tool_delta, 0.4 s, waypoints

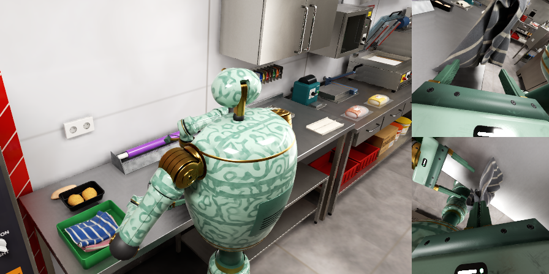R -66 850 1258, -4 100 4, -3 -4 100, 3. L -107 976 1211, 67 32 67, 73 -11 -68, 90. Base. Camera 1105, 1 48 88, 100 -3 0

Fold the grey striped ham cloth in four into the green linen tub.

R505491496500500517501 L496506485508501497500 B500500500
